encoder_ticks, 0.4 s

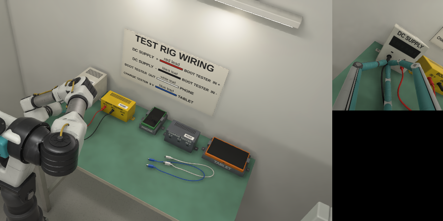R joints 82 -20 -129 75 -160 89 38, 632 180 45, 96 -7 -27, -7 -100 -1, 2, tips 0 -9 200, 5 4 199, -5 4 199. Torso joints 392. Base. Camera -438 -610 1233, 71 18 -68, 37 -91 16
2986,1823,584,2901,230,3066,2484,2,0,-9,200,5,4,199,-5,4,199,392,0,0,2048

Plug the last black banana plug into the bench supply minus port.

2991,1827,586,2900,232,3059,2480,2,0,4,196,-7,-6,193,8,-4,193,392,0,0,2048
